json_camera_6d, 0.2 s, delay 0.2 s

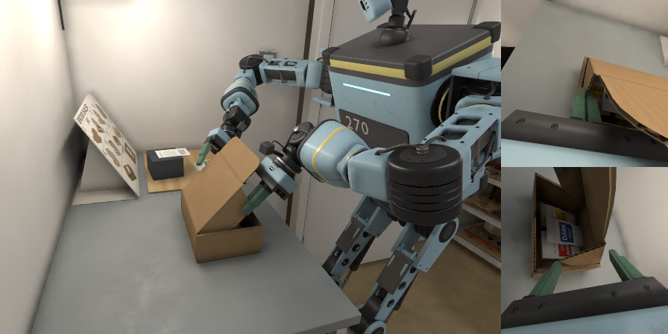R -111 12 950, -32 80 -51, -64 -58 -50, 88. L -8 95 758, -68 73 5, -34 -38 86, 2. Base. Camera 1301, 5 -92 -38
{"right": {"position": [-0.111, 0.012, 0.950], "rotation": [0.694, -0.163, -0.701, -0.644, -0.577, -0.503], "gripper": 0.088}, "left": {"position": [-0.008, 0.095, 0.758], "rotation": [-0.652, -0.564, -0.507, -0.342, -0.378, 0.860], "gripper": 0.002}, "base": [0.000, 0.000, 0.000]}

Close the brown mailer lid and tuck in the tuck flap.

{"right": {"position": [-0.103, 0.016, 0.941], "rotation": [0.695, -0.166, -0.700, -0.644, -0.576, -0.503], "gripper": 0.088}, "left": {"position": [-0.009, 0.095, 0.759], "rotation": [-0.647, -0.569, -0.507, -0.341, -0.379, 0.860], "gripper": 0.000}, "base": [0.000, 0.000, 0.000]}
